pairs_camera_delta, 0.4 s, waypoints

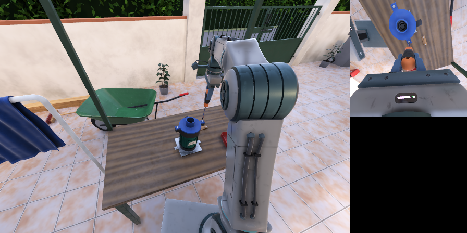R 167 -106 642, -3 74 68, 2 -68 74, 31. Base. Head 7 42. Camera 750, 0 -74 -67

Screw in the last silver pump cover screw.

position x=-1 y=-2 z=+3 rotation rx=+0.0 ry=-40.9 rz=-38.4 grip=-31 | base forward=+0 left=+0 turn_left=+0.0 | head pan=-0.1 tilt=+0.0
